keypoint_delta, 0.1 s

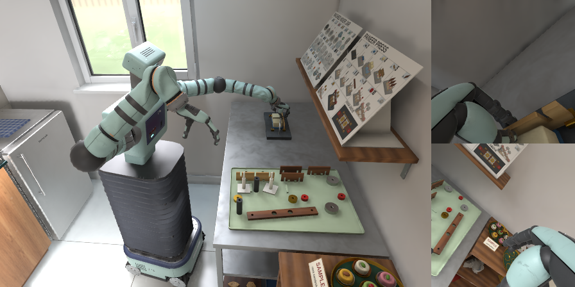R -63 438 664, 0 100 0, 96 0 -29, 81, tips 13 -10 103, 18 89 104, 3 90 105. L 375 798 1402, 8 99 7, -96 10 -25, 4, tips 9 -27 104, 20 -40 105, 7 -46 106. Base. Camera 874, -2 57 82, 100 4 0

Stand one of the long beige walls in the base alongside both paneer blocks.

R500500500 L500501500496500498504499500t500502499i501495501m500498500 B500500500
